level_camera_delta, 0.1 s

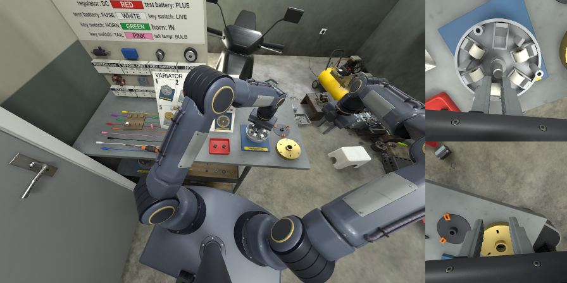R 513 534 396, 0 100 0, 32 0 -95, 34. L 220 584 412, 0 100 0, 83 0 -56, 13. Base. Head 17 59. Camera 676, 0 85 52, 100 0 0

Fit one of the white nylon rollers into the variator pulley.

R500500500500500500500 L500504500500500500497 B500500500
